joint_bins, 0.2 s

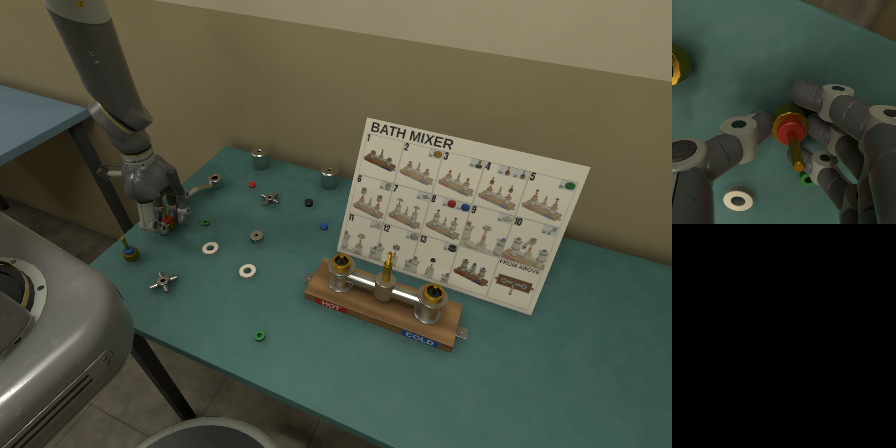R joints -28 54 10 111 -34 20 33, 439 291 31, 0 0 -100, 91 41 0, 26, tips 0 -21 175, 30 14 176, 0 28 179, -30 15 176. Torso joints 908. Camera 72 -367 661, 62 34 -70, 49 -87 1

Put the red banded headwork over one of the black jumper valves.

130 124 130 130 128 131 125 19 128 125 129 128 131 129 128 130 128 128 130 129 128
